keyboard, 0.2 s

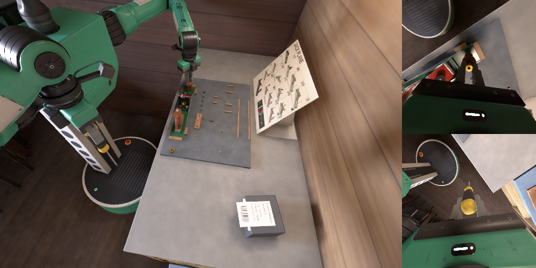R -247 381 269, 0 100 1, 78 1 -62, 28. L -35 629 816, 0 100 1, 75 0 66, 16. Base. Camera 716, 3 81 59, 100 -4 0

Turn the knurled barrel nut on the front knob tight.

R> x28 L> e25 x16
